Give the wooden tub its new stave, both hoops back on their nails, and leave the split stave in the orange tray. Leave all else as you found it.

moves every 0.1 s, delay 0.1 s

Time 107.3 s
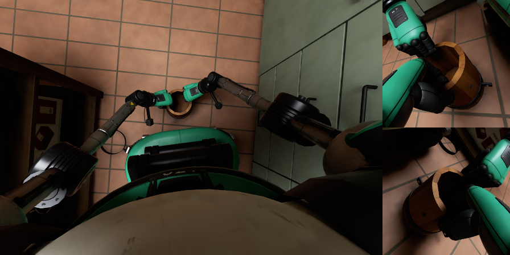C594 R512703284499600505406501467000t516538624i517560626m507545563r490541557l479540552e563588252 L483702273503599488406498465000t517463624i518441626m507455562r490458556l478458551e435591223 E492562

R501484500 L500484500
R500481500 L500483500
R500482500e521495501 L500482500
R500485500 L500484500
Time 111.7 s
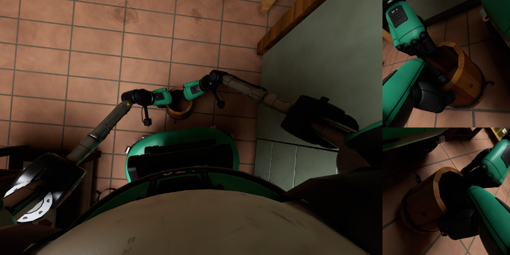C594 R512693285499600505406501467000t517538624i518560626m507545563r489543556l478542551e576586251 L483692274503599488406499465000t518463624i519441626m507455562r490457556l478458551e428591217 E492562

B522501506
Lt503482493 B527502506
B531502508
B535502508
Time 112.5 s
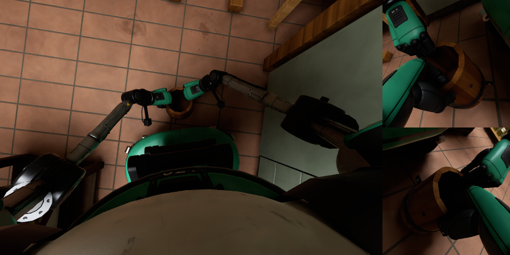C594 R512693284499600505406501467000t517538624i518560626m507545563r489543556l478542551e576586251 L483692273503599488406499465000t518463624i519441626m507455562r490457556l478458551e428591217 E492562

B544503511
B543503511
B542503511
B540502509
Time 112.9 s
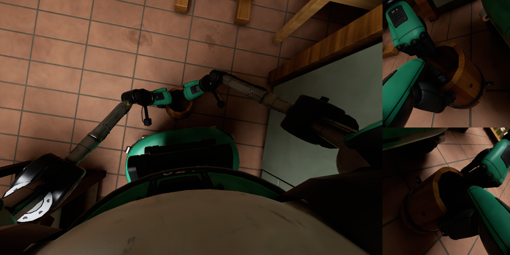C594 R512693284499600505406501467000t517538624i518560626m507545563r489543556l478542551e576586251 L483692273503599488406499465000t518463624i519441626m507455562r490457556l478458551e428591217 E492562

B538502509
B535502508
B531502508
Rt504518493 B526502507
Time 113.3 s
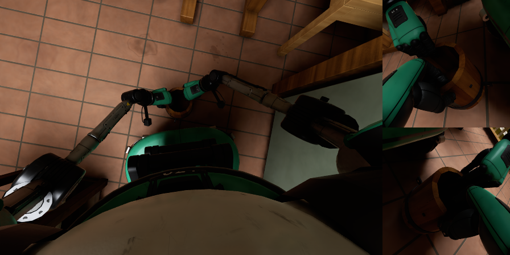C594 R512693284499600505406501467000t517538624i518560626m507545563r489543556l478542551e576586251 L483692273503599488406499465000t518463624i519441626m507455562r490457556l478458551e428591217 E492562

B521502506
B516501504
B511500502
hold
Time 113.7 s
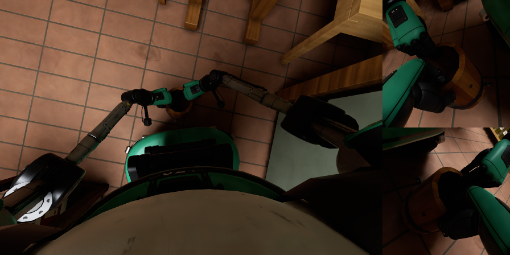C594 R512693284499600505406501467000t518538624i518560626m507545563r489543556l478542551e576586251 L483692273503599488406499465000t518463624i519441626m507455562r490457556l478458551e428591217 E492562

hold
hold
hold
hold
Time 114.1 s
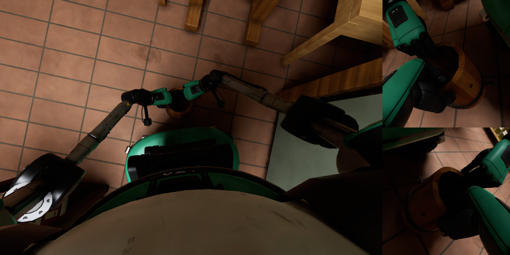C594 R512693285499600505406501467000t518538624i518560626m507545563r489543556l478542551e576586251 L483692273503599488406499465000t518463624i519441626m507455562r490457556l478458551e428591217 E492562

R500498500 B500500501
L500497500 B500499504
B501498509
B501496515
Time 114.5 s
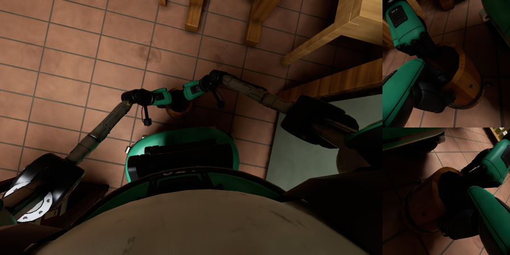C594 R512693284499600505406501467000t518538624i518560626m507545563r489543556l478542551e576586251 L483692273503599488406499465000t518463624i519441626m507455562r490457556l478458551e428591217 E492562

B502495521
B502494528
B503493533
B503492539
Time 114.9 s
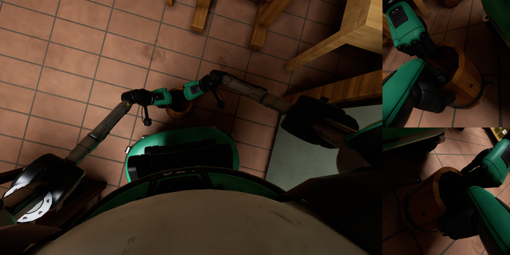C594 R512693284499600505406501467000t518538624i518560626m507545563r489543556l478542551e576586251 L483692273503599488406499465000t518463624i519441626m507455562r490457556l478458551e428591217 E492562

B503491544
B504489550
B504488554
B505487559
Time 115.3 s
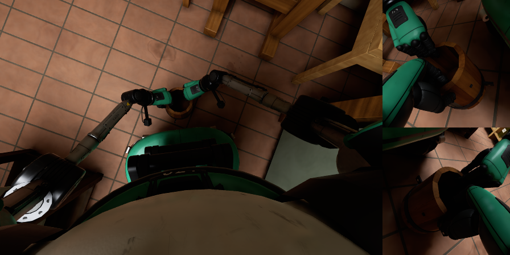C594 R512693284499600505406501467000t518538624i518560626m507545563r489543556l478542551e576586251 L483692273503599488406499465000t518463624i519441626m507455562r490457556l478458551e428591217 E492562

B505486564
B506485568
B506485572
B507484576
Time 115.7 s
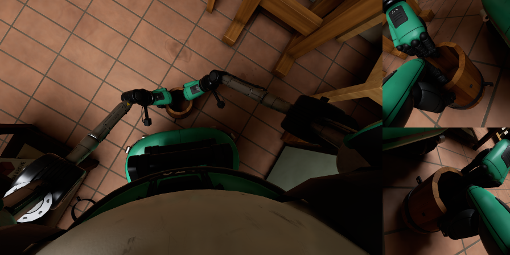C594 R512693284499600505406501467000t518538624i518560626m507545563r489543556l478542551e576586251 L483692273503599488406499465000t518463624i519441626m507455562r490457556l478458551e428591217 E492562

B507483579
B507482582
B507482585
B508481587
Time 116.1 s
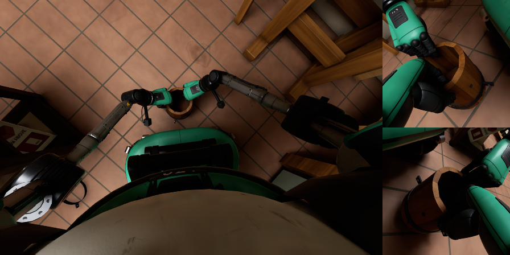C594 R512693284499600505406501467000t518538624i518560626m507545563r489543556l478542551e576586251 L483692273503599488406499465000t518463624i519441626m507455562r490457556l478458551e428591217 E492562

B508481589
B508480590
B508480592
B508480592
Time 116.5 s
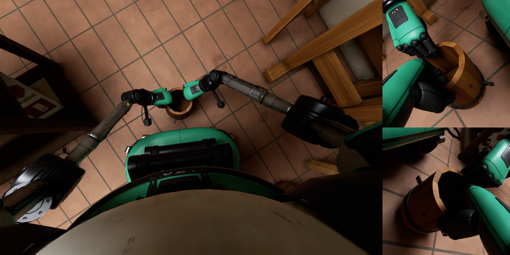C594 R512693284499600505406501467000t518538624i518560626m507545563r489543556l478542551e576586251 L483692273503599488406499465000t518463624i519441626m507455562r490457556l478458551e428591217 E492562

B508481593
B508480593
B509480593
B509480591
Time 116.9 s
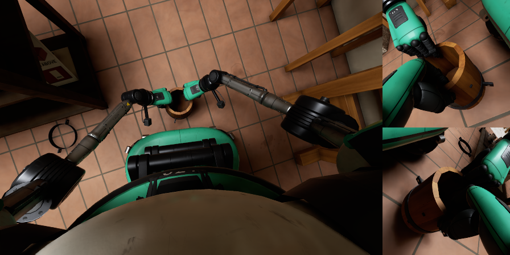C594 R512693284499600505406501467000t518538624i518560626m507545563r489543556l478542551e576586251 L483692273503599488406499465000t518463624i519441626m507455562r490457556l478458551e428591217 E492562

B508481590
B507481589
B507482587
B508482584
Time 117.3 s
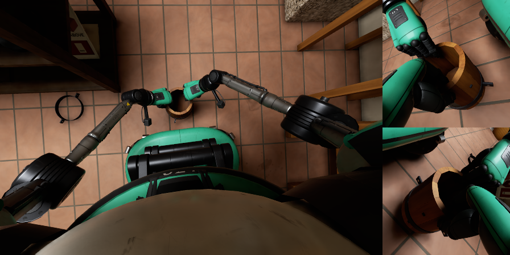C594 R512693284499600505406501467000t518538624i518560626m507545563r489543556l478542551e576586251 L483692273503599488406499465000t518463624i519441626m507455562r490457556l478458551e428591217 E492562

B508482581
B507483579
B506484576
B506485572
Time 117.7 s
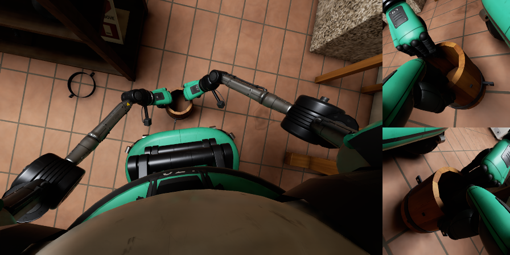C594 R512693284499600505406501467000t518538624i518560626m507545563r489543556l478542551e575586251 L483692273503599488406499465000t518463624i519441626m507455562r490457556l478458551e428591217 E492562

B506485567
B505486563
B505487559
B504488554
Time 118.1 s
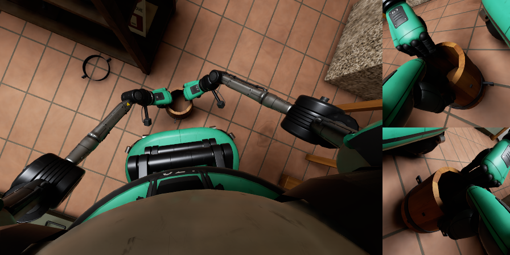C594 R512693284499600505406501467000t518538624i518560626m507545563r489543556l478542551e576586251 L483692273503599488406499465000t518463624i519441626m507455562r490457556l478458551e428591217 E492562

B504489549
B503491544
B503492538
B503493532
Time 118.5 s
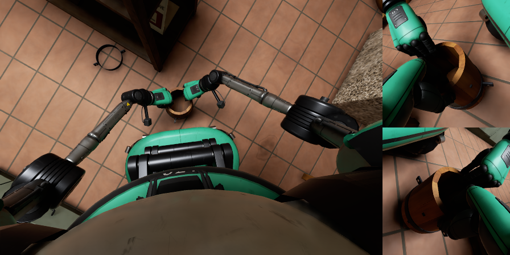C594 R512693284499600505406501467000t518538624i518560626m507545563r489543556l478542551e576586251 L483692273503599488406499465000t518463624i519441626m507455562r490457556l478458551e428591217 E492562

B502494527
B502495521
B501497515
B501498509
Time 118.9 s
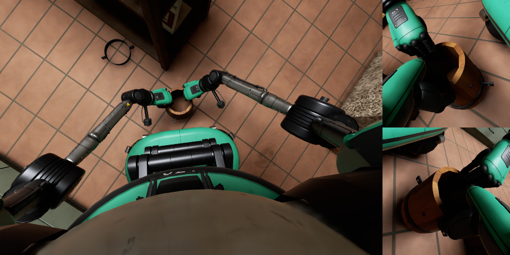C594 R512693284499600505406501467000t518538624i518560626m507545563r489543556l478542551e576586251 L483692273503599488406499465000t518463624i519441626m507455562r490457556l478458551e428591217 E492562

Lt504483493
hold
hold
R500493500 L500493500
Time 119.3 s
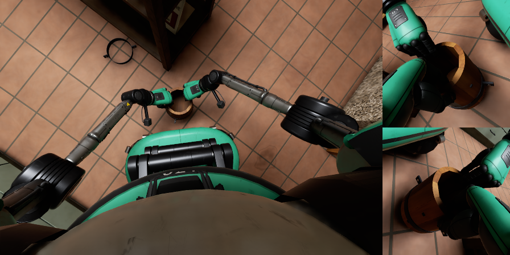C594 R512693284499600505406501467000t518538624i518560626m507545563r489543556l478542551e576586251 L483692273503599488406499465000t519463624i519441626m507455562r490457556l478458551e428591217 E492562

R500488500 L500488500
R500479500 L500479500
R500472500 L500472500
R500467500 L500467500
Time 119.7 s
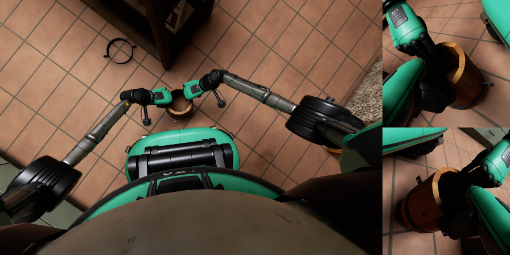C594 R512689284499600505406501467000t518538624i518560626m507545563r489543556l478542551e579585250 L483688273503599488406499465000t519464624i519442626m507455562r490457556l478458551e426590215 E492562

R500465501 L500465501
R500464500t502517493i502479491 L501464500t500482493
R500463500 L500463500
R500464499 L500465499
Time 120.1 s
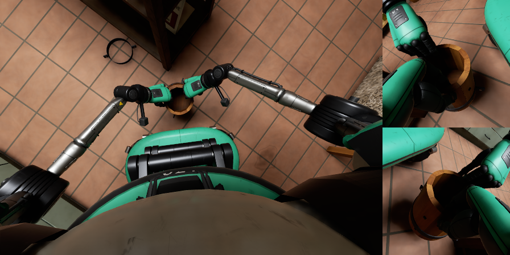C594 R512676285499600506406501467000t518538624i518560626m507545563r489543556l478542551e589581250 L483675273503599489406499465000t521464624i519442626m507455562r490457556l478458551e420588210 E492562

R500464501 L500465500
R500466500 L500467500
R500468500 L500469500
R500475500 L500476500
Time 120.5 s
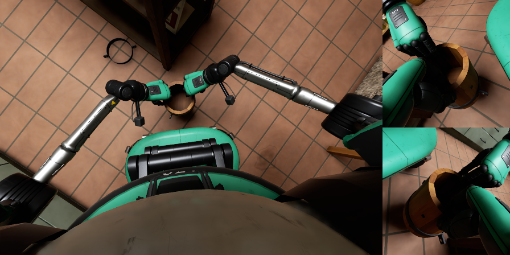C594 R512663284499600506406501467000t519538624i519560626m507545563r489543556l478542551e596576250 L483661273503599488406499465000t520464624i519442626m507455562r490457556l478458551e415586207 E492562

R500483500 L501483500
R500491500 L501491500
hold
hold
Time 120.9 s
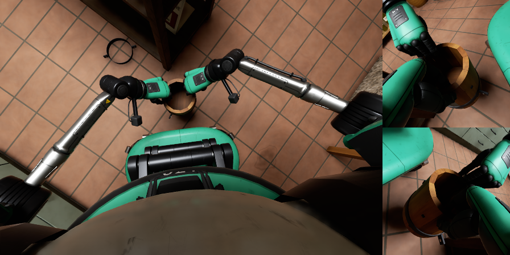C594 R512656284499600506406501467000t519538624i519559626m507545563r489543556l478542551e599574250 L483654273503599488406499466000t520464624i519442626m507455562r490457556l478458551e413585206 E492562

L500498500
Lt499482494
hold
hold
R499497500
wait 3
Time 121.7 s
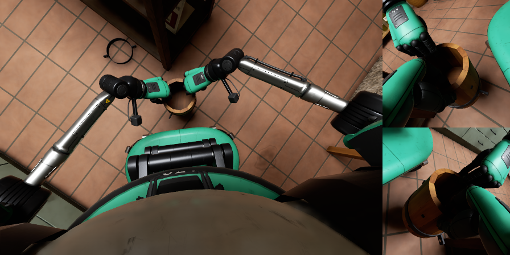C594 R512656284499600506406501467000t519538624i519559626m507545563r489543556l478542551e598574251 L483654273503599488406499466001t519464624i519442626m507455562r490457556l478458551e413585206 E492562

R500496500 L500497500
R500494500e500495502 L500494500
R500490501e499490500 L500490501e503492498
R500485501e497486497 L500486501501500500500e505488497
R500482500e496483495 L500483501e506484497
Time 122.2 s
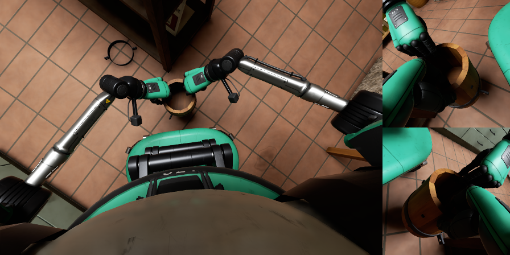C594 R512656286499600506406501467000t519538624i519559626m507545563r489543556l478542551e598575252 L483655275503599488406499465001t519464624i519442626m507455562r490457556l478458551e413586207 E492562

R499480500e496480495 L500480501e506480497
R499477501501500500500e495476494 L500477501e506476497
R500474500e495473494 L500475500e506474497
R500471500e496472494 L500471500501500500500e505472497
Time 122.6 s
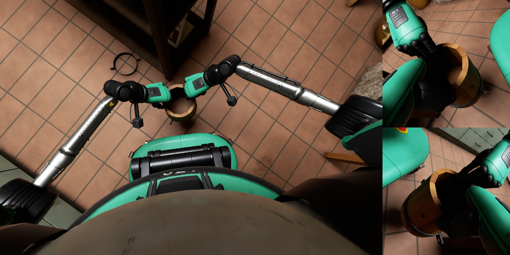C586 R511659291499600506406502467000t519537624i519559626m507545563r489543556l478542551e596579255 L482658280503599489406499465001t519464625i519442626m507455562r490457556l478458551e415590210 E492562

R500470500e497472494 L500470500e504472497
R500473500e496473494 L500474500e504473498
R500475500e495474494 L500476499e505474499
R500476499e495474494 L500476499e505474499
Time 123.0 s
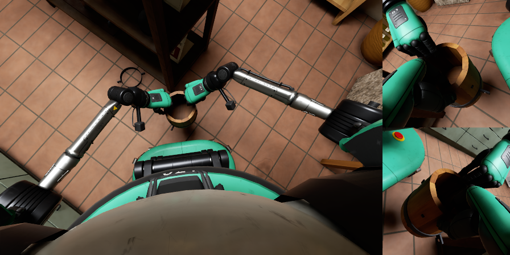C583 R510662298499600506406502466000t519538624i519559626m507545563r489543556l478542551e593581260 L481661286503599490406499465001t519464625i519442626m507455562r490457556l478458551e417592215 E492562

R500475500e495474494 L500475500e505474499
R500476499e495474494 L500476500t499481493e504474499
R500477500e494475494 L500478499e504474499
R500477500e495475494 L500477499e504474499
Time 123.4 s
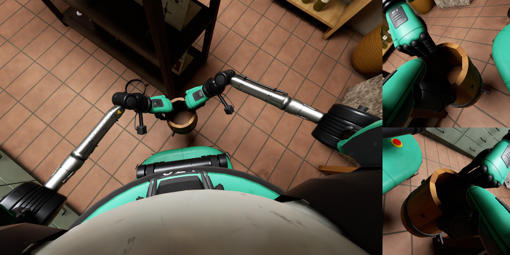C579 R509666303499600506406502466000t519538624i519559626m507545563r489543556l478542551e590584263 L480664292503599490407499464001t519464624i519442626m507455562r490457556l478458551e418594220 E492562

R500476500e495475495 L500477500e504474500
R500477499e495475495 L500477500e504474500
R500476499e495475495 L500476500e503474500
R500476500e495475495 L500476499e503474499
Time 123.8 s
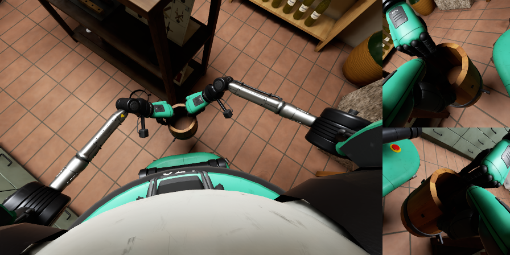C576 R508669309499600506406502466000t519538624i519559626m507545563r489543556l478542551e586586267 L479668297503599490407499464001t519464624i519442626m507455562r490457556l478458551e419596225 E492562

R500476500e495475495 L500476500e504475500
R500476500e496476495 L500476499e503475499
R500477499e495477495 L500478500e503475500
R500476499e496476495 L500477499e503475500
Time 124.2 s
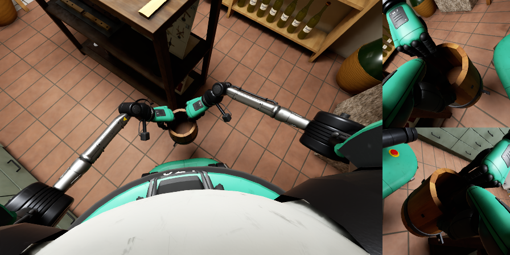C573 R507671314499600506406502466000t519538624i519559626m507545563r489543556l478542551e583587270 L479670302503599490407499464001t519464624i519442626m507455562r490457556l478458551e420597230 E492562

R500476499e496476495 L500476500e503475500
R500476500e496476495 L500476499e502475500
R500477500e495477496 L500477499e503476500
R500477500e495477496 L500477500e503476500
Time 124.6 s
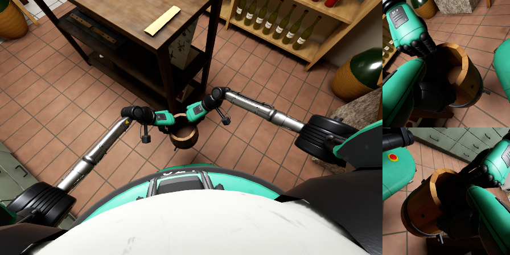C571 R507673318499600506406501466000t519538624i519559626m507545563r489543556l478542551e580589273 L478672306503599490407499464001t519464624i519442626m507455562r490457556l478458551e420598234 E492562

R500476499e496477496 L500476499e502476500
R500476499e497477496 L500477499e502475500
R500477499e496477496 L500477499e502476500
R500477499e496477496 L500477499e502476500
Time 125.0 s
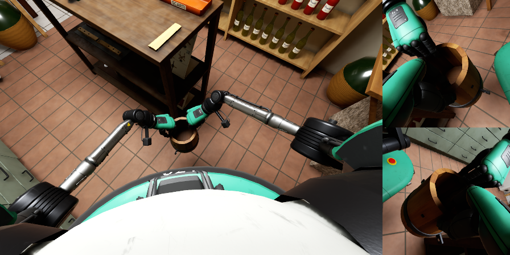C568 R506675322499600506406501466000t519538624i519559626m507545563r489543556l478542551e578590275 L478674310503599490407499464001t519464624i519442626m507455562r490457556l478458551e421598238 E492562

R500476499e497477496 L500476499e501476500
R500476500e496477497 L500477499499500500500e502476501
R501477500e496478496 L500477499t498481492i501519492e502476501
R500476500e496478497 L500477499e502476500
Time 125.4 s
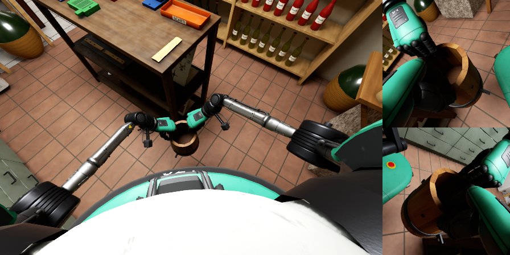C567 R506676325499600506406501465000t519538624i519559626m507545563r489543556l478542551e575591277 L477675313503599489407499464001t519464624i519442626m507455562r490457556l478458551e421598241 E492562

R500477499e496477497 L500476500e501476500
R500476499e497477497 L500476499e501476500
R500476499e497477497 L500476499e500476500
R500476500e497478497 L500477499e501476500
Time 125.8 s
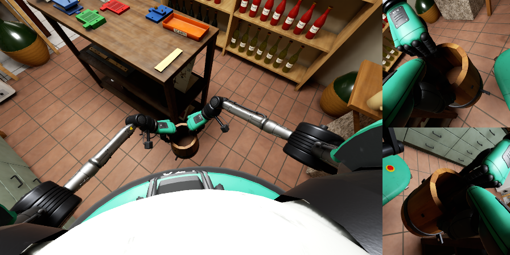C565 R505677327499600506406501465000t519538624i519559626m507545563r489543556l478542551e573591278 L477676315503599489407499464000t518464624i518442626m507455562r490457556l478458551e422598244 E492562

R500477499e496478497 L500478500e501476501
R500476499e496478497 L500477500e501476501
R500476499e496478497 L500476499e500475501
R500477500e495478497 L500476499e500475501
